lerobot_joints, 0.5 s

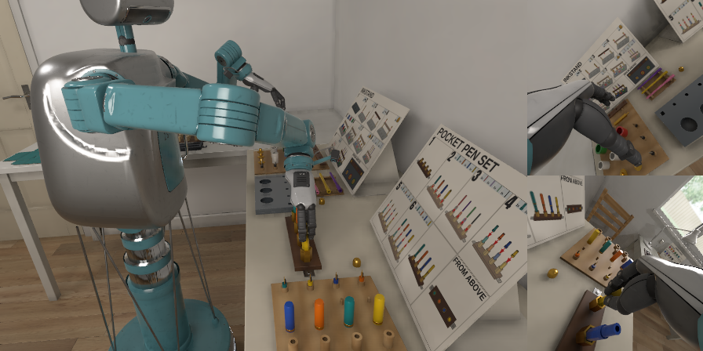R joints 98 32 -113 97 -104 107 -17, 474 -279 73, -1 -8 -100, -14 -99 8, 4, tips 16 37 124, 24 52 125, 6 61 126. L joints 51 48 -23 144 52 -115 56, 409 238 225, 0 0 -100, -100 0 0, 96, tips 15 12 123, 21 -106 124, 4 -106 125. Torso joints 287. Base. Camera 388 -909 492, 0 92 -40, 100 -3 -7
{"right_j1.pos": 98.4, "right_j2.pos": 32.4, "right_j3.pos": -112.7, "right_j4.pos": 96.8, "right_j5.pos": -104.4, "right_j6.pos": 107.3, "right_j7.pos": -16.7, "right_grip.pos": 4, "right_thumb_x.pos": 16.0, "right_thumb_y.pos": 37.4, "right_thumb_z.pos": 123.8, "right_index_x.pos": 24.0, "right_index_y.pos": 51.7, "right_index_z.pos": 124.6, "right_middle_x.pos": 6.2, "right_middle_y.pos": 60.7, "right_middle_z.pos": 125.5, "left_j1.pos": 51.1, "left_j2.pos": 47.6, "left_j3.pos": -23.2, "left_j4.pos": 143.5, "left_j5.pos": 52.1, "left_j6.pos": -115.1, "left_j7.pos": 56.0, "left_grip.pos": 100, "left_thumb_x.pos": 15.2, "left_thumb_y.pos": 12.0, "left_thumb_z.pos": 123.1, "left_index_x.pos": 21.2, "left_index_y.pos": -105.7, "left_index_z.pos": 124.2, "left_middle_x.pos": 4.1, "left_middle_y.pos": -106.2, "left_middle_z.pos": 125.3, "t1.pos": 286.5, "forward.pos": 0.0, "left.pos": 0.0, "turn_left.pos": 0.0}

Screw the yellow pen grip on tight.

{"right_j1.pos": 98.2, "right_j2.pos": 26.3, "right_j3.pos": -116.0, "right_j4.pos": 63.9, "right_j5.pos": -67.5, "right_j6.pos": 107.3, "right_j7.pos": 14.6, "right_grip.pos": 0, "right_thumb_x.pos": 16.7, "right_thumb_y.pos": 51.3, "right_thumb_z.pos": 118.7, "right_index_x.pos": 22.3, "right_index_y.pos": 49.7, "right_index_z.pos": 124.0, "right_middle_x.pos": 6.1, "right_middle_y.pos": 49.6, "right_middle_z.pos": 120.5, "left_j1.pos": 50.9, "left_j2.pos": 47.8, "left_j3.pos": -22.9, "left_j4.pos": 143.6, "left_j5.pos": 52.3, "left_j6.pos": -115.0, "left_j7.pos": 56.0, "left_grip.pos": 100, "left_thumb_x.pos": 15.2, "left_thumb_y.pos": 12.0, "left_thumb_z.pos": 123.1, "left_index_x.pos": 21.2, "left_index_y.pos": -105.6, "left_index_z.pos": 124.2, "left_middle_x.pos": 4.1, "left_middle_y.pos": -106.2, "left_middle_z.pos": 125.3, "t1.pos": 286.5, "forward.pos": -0.2, "left.pos": 0.0, "turn_left.pos": 0.0}
